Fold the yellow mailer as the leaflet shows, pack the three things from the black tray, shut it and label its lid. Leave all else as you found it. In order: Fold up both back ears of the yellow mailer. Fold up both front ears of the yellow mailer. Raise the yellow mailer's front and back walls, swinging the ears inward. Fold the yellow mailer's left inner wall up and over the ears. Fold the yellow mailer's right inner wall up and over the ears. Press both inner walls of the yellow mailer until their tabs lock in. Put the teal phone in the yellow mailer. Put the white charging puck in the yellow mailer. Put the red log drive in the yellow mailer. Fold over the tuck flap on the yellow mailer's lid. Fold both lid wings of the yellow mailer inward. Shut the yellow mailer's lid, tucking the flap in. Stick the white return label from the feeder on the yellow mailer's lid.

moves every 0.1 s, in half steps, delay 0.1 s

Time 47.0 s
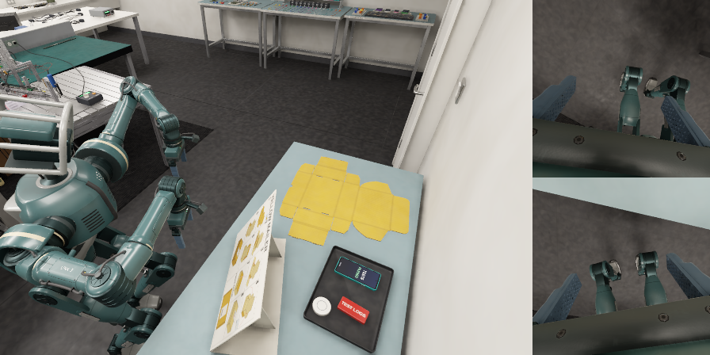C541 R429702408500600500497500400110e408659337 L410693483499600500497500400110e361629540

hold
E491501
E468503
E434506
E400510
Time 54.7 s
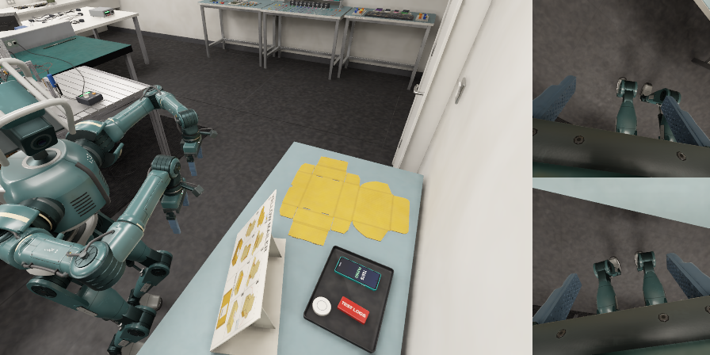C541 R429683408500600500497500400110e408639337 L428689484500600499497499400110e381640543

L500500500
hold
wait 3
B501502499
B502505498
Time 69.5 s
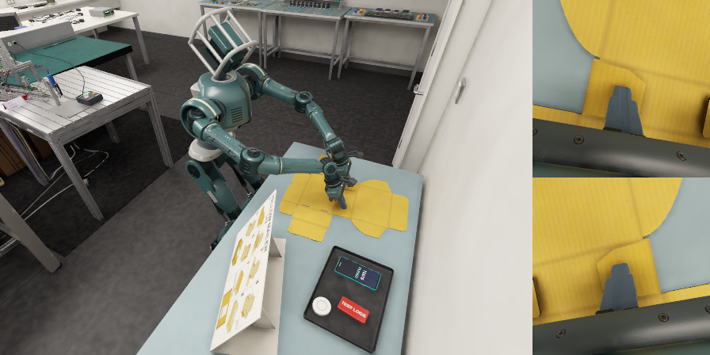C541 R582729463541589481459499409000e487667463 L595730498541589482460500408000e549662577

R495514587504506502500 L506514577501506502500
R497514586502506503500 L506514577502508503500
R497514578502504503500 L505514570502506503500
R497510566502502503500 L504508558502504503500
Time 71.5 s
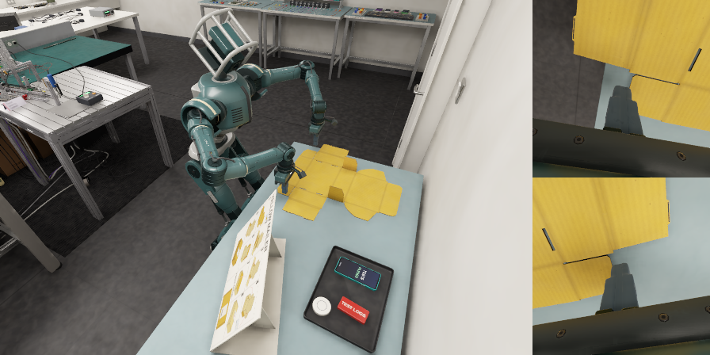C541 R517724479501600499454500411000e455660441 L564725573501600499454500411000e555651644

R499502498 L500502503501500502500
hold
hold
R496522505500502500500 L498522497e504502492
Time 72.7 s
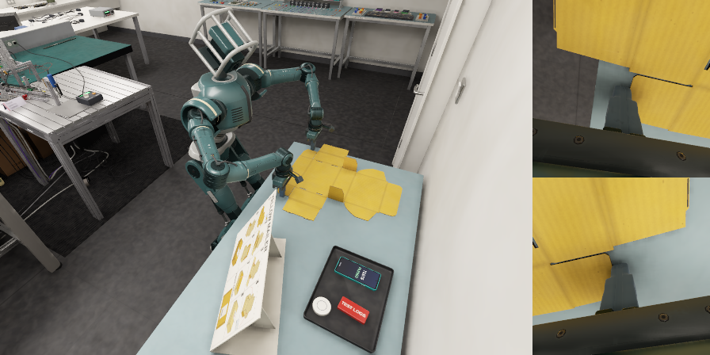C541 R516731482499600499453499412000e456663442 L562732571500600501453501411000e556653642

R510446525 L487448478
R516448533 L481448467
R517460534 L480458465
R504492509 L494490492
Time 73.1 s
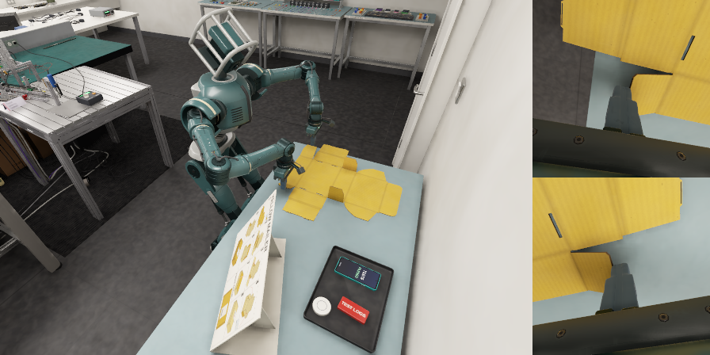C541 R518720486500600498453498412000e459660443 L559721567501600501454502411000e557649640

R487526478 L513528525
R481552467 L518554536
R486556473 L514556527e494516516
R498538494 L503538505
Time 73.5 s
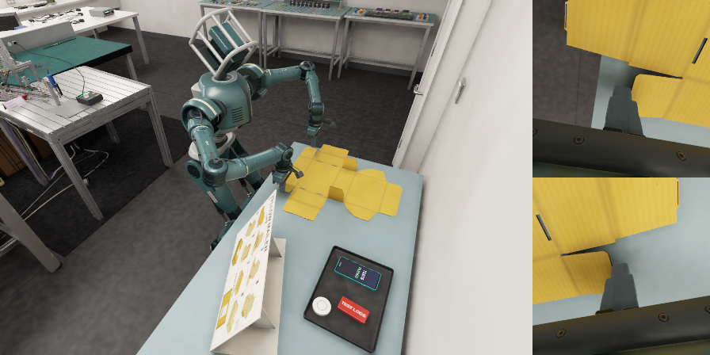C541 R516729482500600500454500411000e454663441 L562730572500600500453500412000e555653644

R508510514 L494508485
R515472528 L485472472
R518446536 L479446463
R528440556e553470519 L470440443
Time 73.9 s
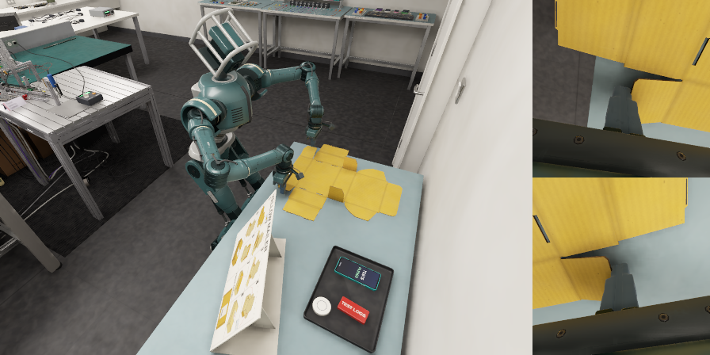C541 R518725486500600499453499411000e458662442 L560726568501600500454501411000e557651640

R538454574e566478527 L461456427
R543482585 L455484416
R542504580 L458504420
R535532571 L462530429
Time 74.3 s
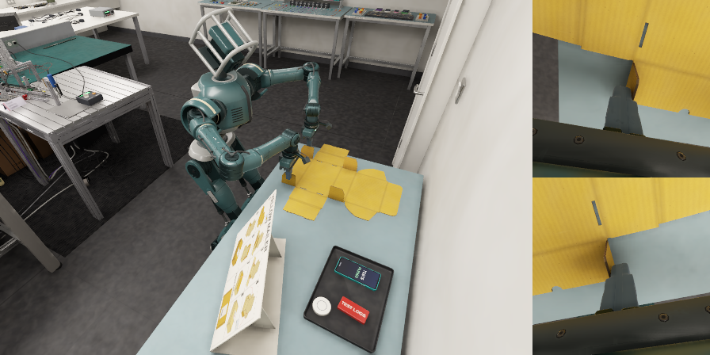C541 R526719501500600500454500411000e473660450 L551721552500600500453500412000e560649625

R530552557 L471550442
R520554535 L482554464
R510540517 L492540481
R503496508 L495492493
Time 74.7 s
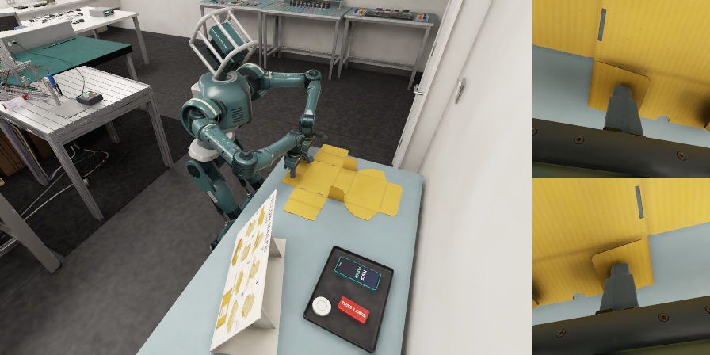C541 R531729510500600500454500411000e480665456 L547730544500600500453500412000e560654615

R500452503500502500540 L504444495500500500500
R492416499500504500540 L529426475
R478406496500512500540 L557438450500500500540
R450430491500542500540 L580472429500500500540e494488433
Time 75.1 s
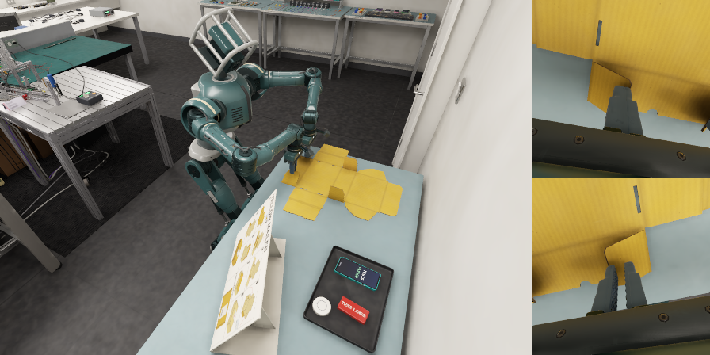C541 R529715510500600500450500413020e479659454 L553718538500600500453500411003e560649612

R424462490501572502540 L588506423503500500540
R417486493501586502540 L575542437502500499540
R424496500500588500540e460492475 L556564458499500498540
R437502508500590500540 L531552481499500498540
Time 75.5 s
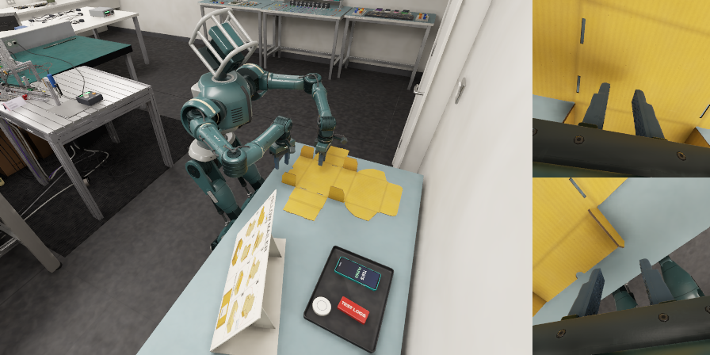C541 R513710509501600500411500454056e470656448 L568725525500600501454501411039e558653597

R446506511501590502540 L511522495499500498540
R452512512501590502540 L500504500499500498540
R456518514501588502536 L501500502500500500540
R466538512501580502500 L501500502500500500532
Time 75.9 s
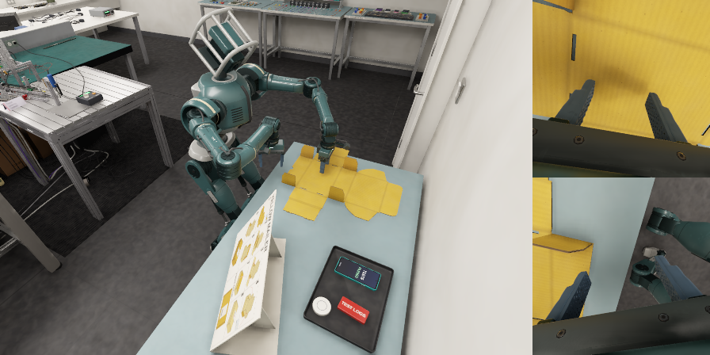C541 R502712511500600500401500517092e466658446 L570727524500600501453501411075e558655596

R477554509500566500500
R487540506498540501500 L500502500
R495516503
R500502500500502500500
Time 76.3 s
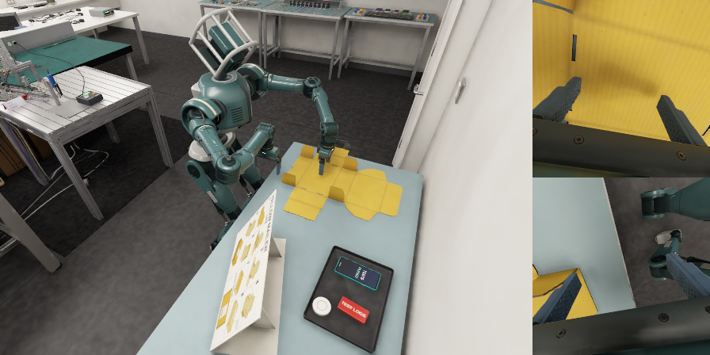C541 R499719513500600500411500547110e466663446 L570727524501600501453501411098e558655596

hold
R502500499 L500502500
R504506499 L502518496
R504514499 L505532494
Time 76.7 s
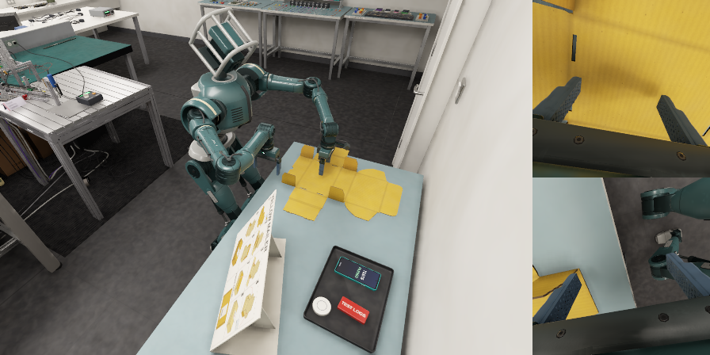C541 R499720513500600500412500547110e466663446 L570729524501600501454501411098e558656596

R503518498 L504534495
R505516497 L503526498
R511504495 L500522500
R517494490 L500528500
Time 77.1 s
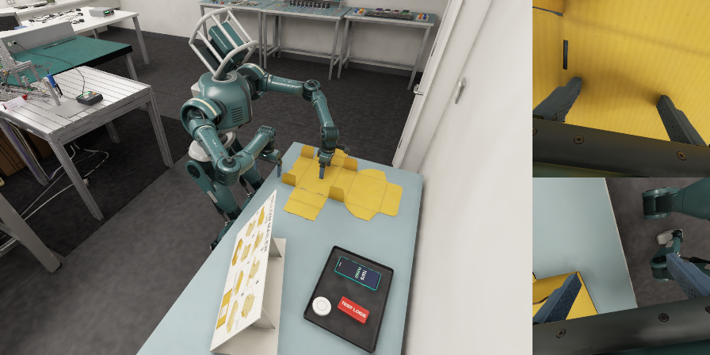C541 R500723512500600500411500546110e465665446 L570733523501600500453500412097e557658595

R525478487 L500530500
R530464484
R541458478
R555460471
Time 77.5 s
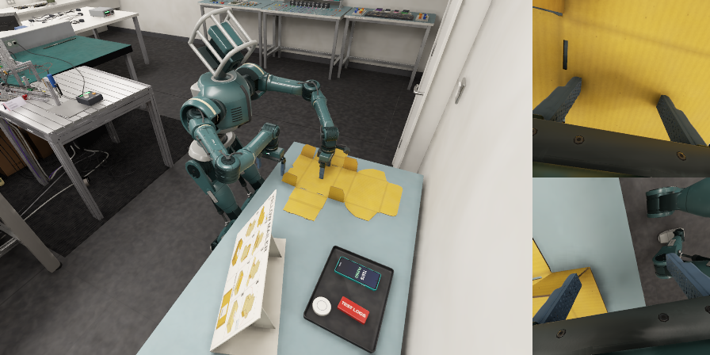C541 R506716509500600500411500546109e466661446 L570733523501600500454500411097e557658594

R566470465e513474505
R572482464
R572498464
R571510462
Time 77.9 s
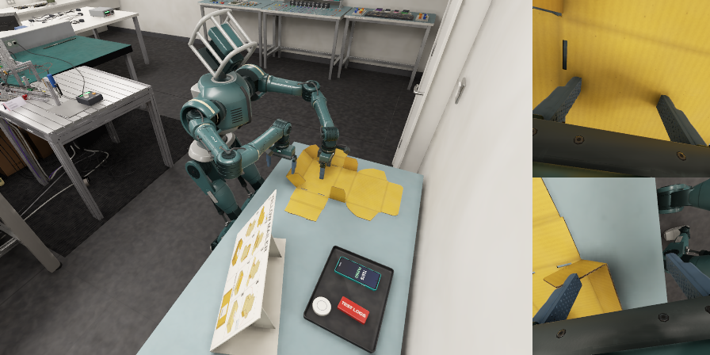C541 R519711502501600500411501546109e469657447 L571733523501600500454500411097e557659594

R565524464
R557526470 L498530504503500500500
R539496479
R532462482
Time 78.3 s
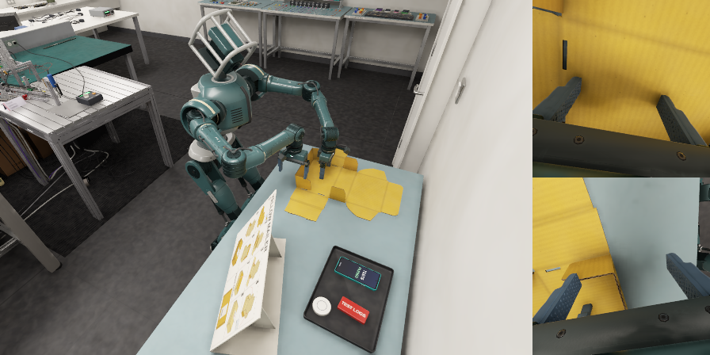C541 R530712496500600500411500547110e472658449 L571733523501600500454500411097e557659595

R554458472
R583478458
R599496449
R605504448
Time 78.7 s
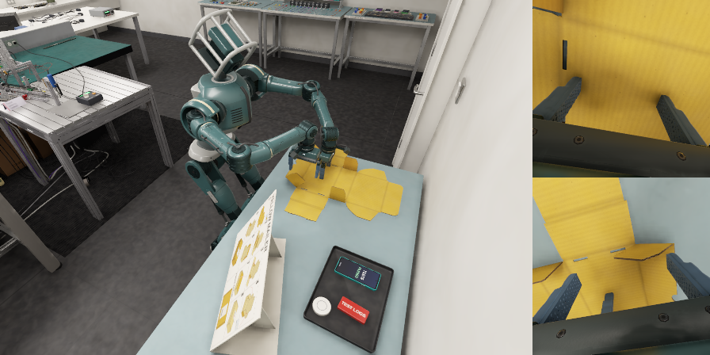C541 R545706489500600500411500547110e479655454 L571733523501600500454500411097e557659595

R605514448498500497500
R603524452495500493500
R595528455497500492500
R583526461497500492500
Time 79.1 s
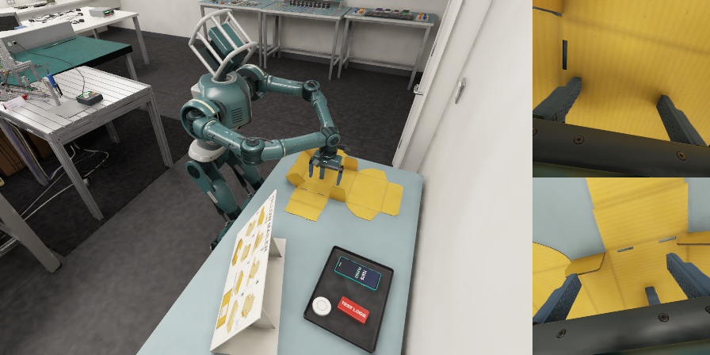C541 R565709479502600499412502547110e491656466 L571733523501600500454500411097e557659595

R551518476
hold
R506506498
hold
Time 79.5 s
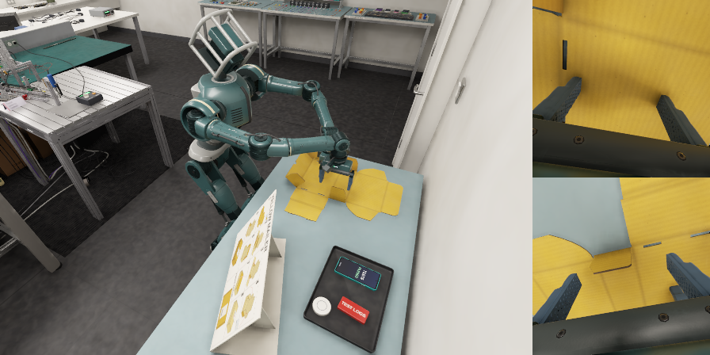C541 R571711476505600498412505547110e495657471 L571733523501600500454500411097e557659595

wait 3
R503504498
R505506497
hold
hold
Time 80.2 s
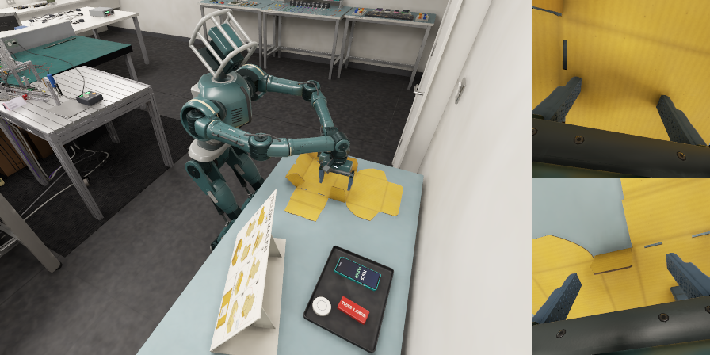C541 R572712476505600498412505547110e495657472 L571733523501600500454500411097e557659595

hold
R506538498500498500500
R508572497
R508588497500498500500
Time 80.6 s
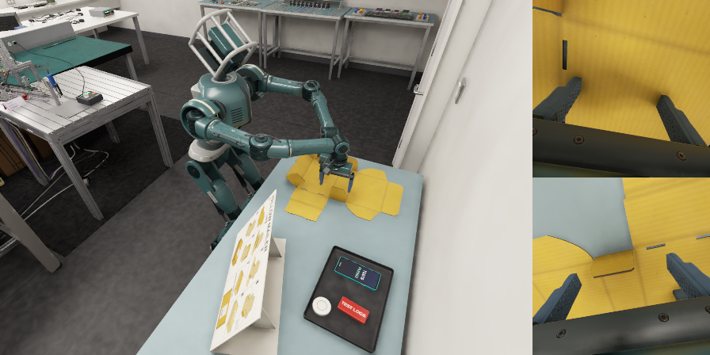C541 R572716476505600498411505546110e495658472 L571733523501600500454500411097e557659595

R506574498500496500500
R498536501
R491494504
R486466505501500504500
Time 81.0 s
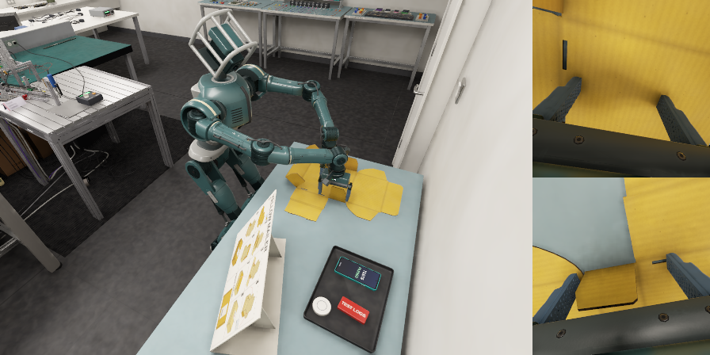C541 R572726476505600498410505544110e495664473 L571733523501600500454500411097e557659595

R484458509504500509500
R476454512506500513500
R466454517508500514500
R456460521508500519500
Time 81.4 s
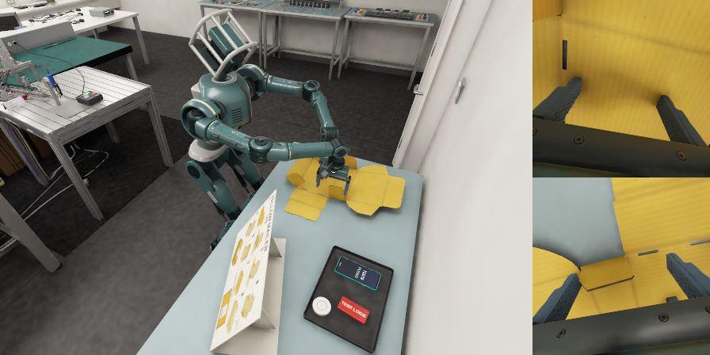C541 R567716478499600501410499545110e494659470 L570733523501600500453500411097e557659595

R451466525511500522500
R446476528513500525500
R442486529513500525500
R438498530511500522500
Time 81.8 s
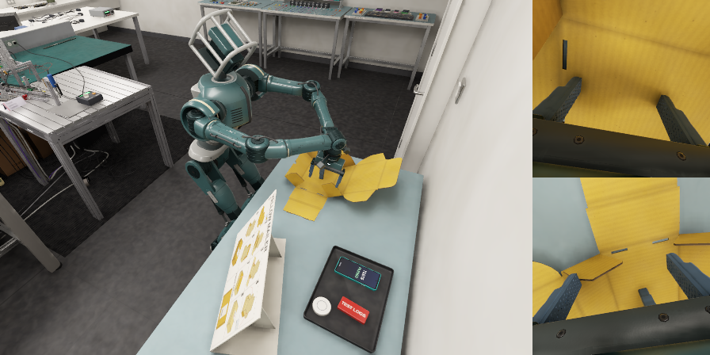C541 R557709483486599508412484544110e492657467 L570733523501600500453500412097e557659594

R438510530507500517500
R441522527505500514500
R447528523506500513500
R466526514
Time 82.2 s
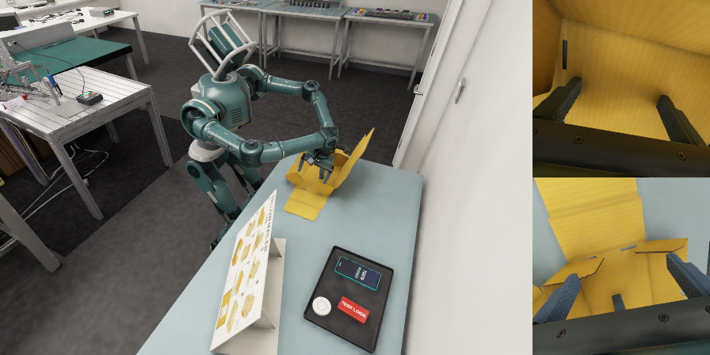C541 R546709489480598510413478543110e486658460 L570733523501600500453500412097e557659594

hold
hold
hold
R493522500494502492500
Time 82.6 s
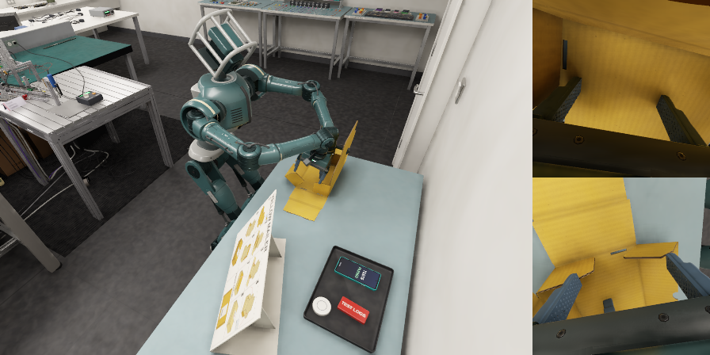C541 R544710490479597511413476543109e485659460 L570733523501600500453500412097e557659594

R487530502488504479494
R493526500
R508518494501502502483
R516520491504502509500
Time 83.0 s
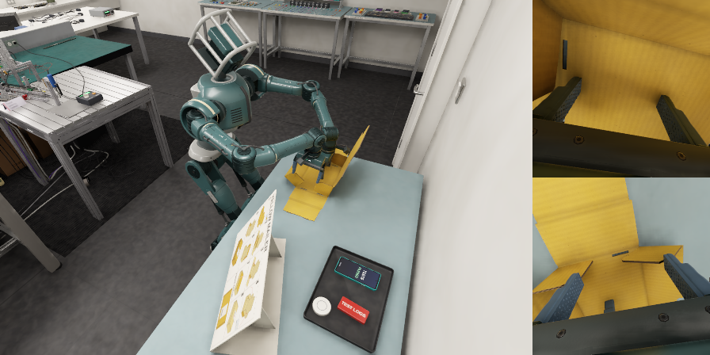C541 R543711490488599507412486545095e481659456 L570733523501600500453500412097e557659594

R516522491504502509481
R516522491503500508500
R516524491502500506482
R517524490
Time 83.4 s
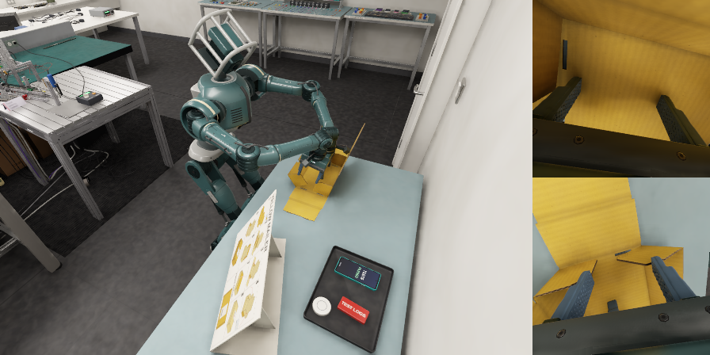C541 R545712489483598510413480545066e485660459 L570733523501600500453500412097e557659594

R516524491500500500482
R517526490498500497500
R517524490494500492474
R517526490488502476500
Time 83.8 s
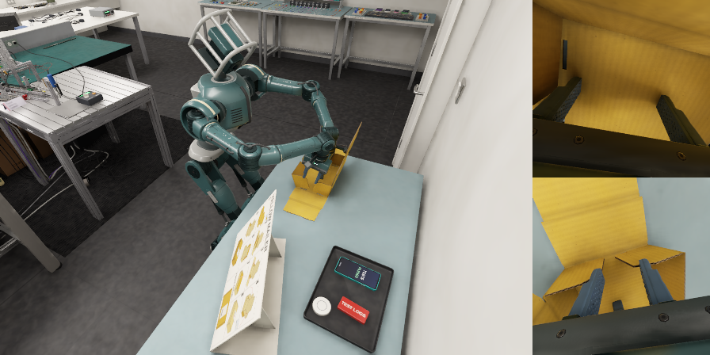C541 R548714487485599508413483546036e485660460 L570733523501600500453500412097e557659594

R513526491482502468500
R507522493487500478500
hold
R503520498500500500500
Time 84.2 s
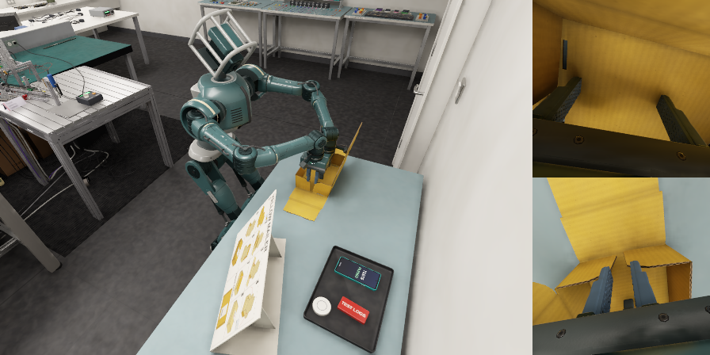C541 R549715487501600499412501547024e481660456 L570733523501600500453500412097e557659594

hold
L500524503
R502522496 L500498503
R502524496501500502497 L500462503503498500460
L501418504500500500460
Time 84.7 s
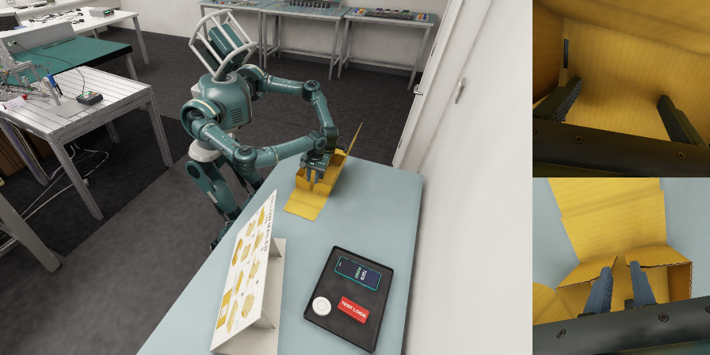C541 R549715487501600500412501547020e481660456 L570730523500600501454501411094e557657595

L504392509500500500460
L514400534500500500460
L526422560500500500460
L541456586500500503460
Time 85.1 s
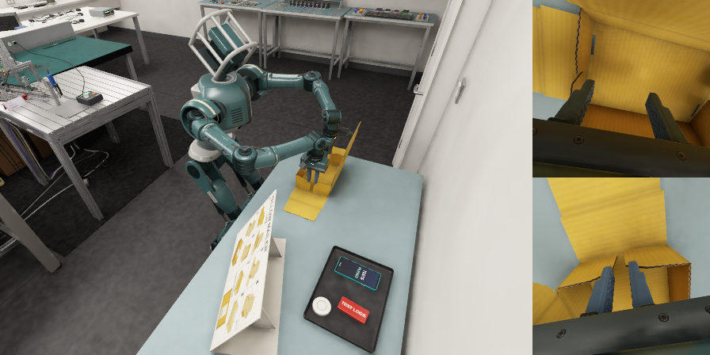C541 R549715487501600500412501547020e481660456 L573709530501600500454501411058e559647604

L552486598500500503460
L557506604501500502460
L555514606500500500460
L554524604e493508583
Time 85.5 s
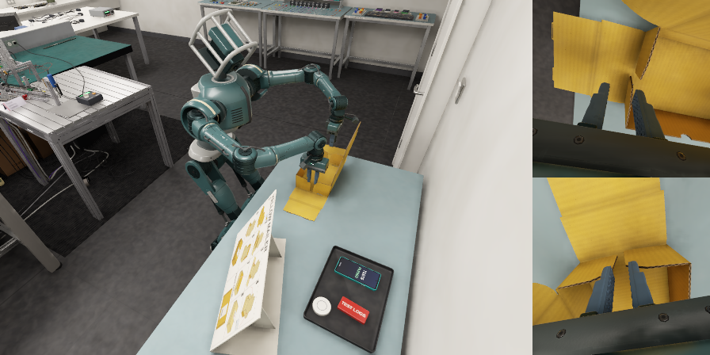C541 R549715487501600500412501547020e481660456 L582707549500600500454500411026e560647618

L553534602e490508573
L551540599
L548550591
L543562570
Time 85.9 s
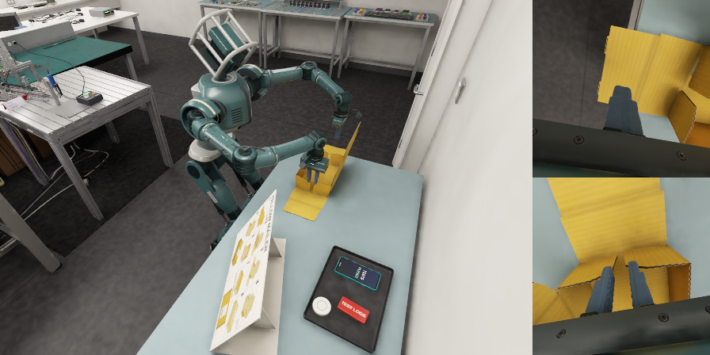C541 R549715487501600500412501547020e481660456 L593714571500600499454500411000e558649635

L532568546
L518546522
L507518507
hold
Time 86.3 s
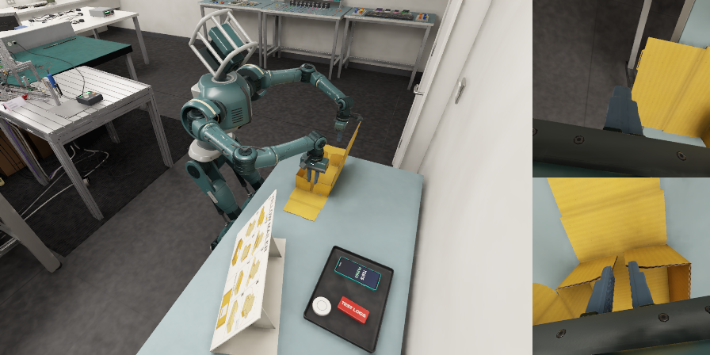C541 R549715487501600500412501547020e481660456 L598725579500600500454500411000e557654640

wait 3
L502504496
L504504495
hold
hold
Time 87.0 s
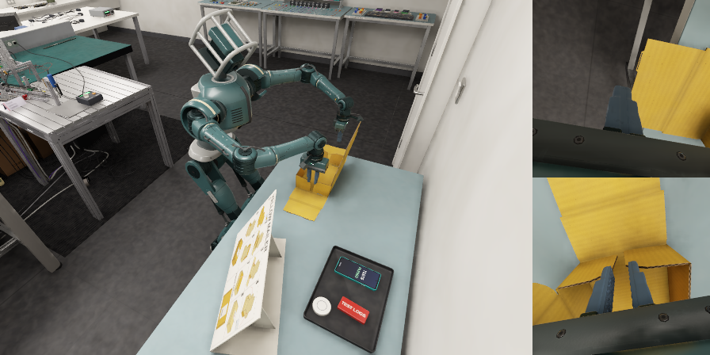C541 R549715487501600500412501547020e481660456 L598725579500600500454500411000e557654640

hold
L500524497
L500544497
L500550497
L501538494
